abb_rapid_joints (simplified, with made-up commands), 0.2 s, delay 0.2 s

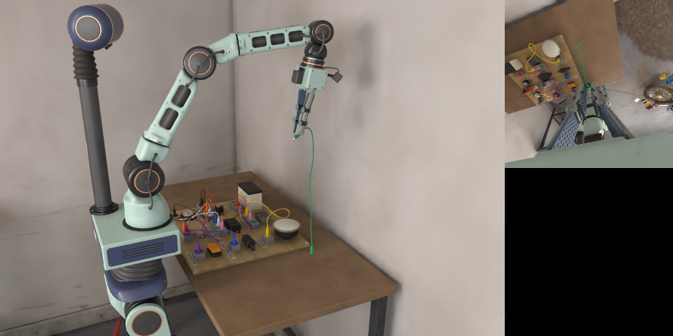R joints 2 25 -18 59 5 109 -14, 484 -106 490, -21 1 -98, -6 -100 0, 10. Torso joints 452. Base. Camera -200 -1309 873, 38 86 -35, 91 -41 -1
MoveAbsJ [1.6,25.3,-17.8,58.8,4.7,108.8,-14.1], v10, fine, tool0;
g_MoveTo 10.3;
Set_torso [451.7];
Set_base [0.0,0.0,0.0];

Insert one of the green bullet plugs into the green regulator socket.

MoveAbsJ [-1.3,13.4,-14.8,79.2,2.5,90.3,-25.0], v500, fine, tool0;
g_MoveTo 0.0;
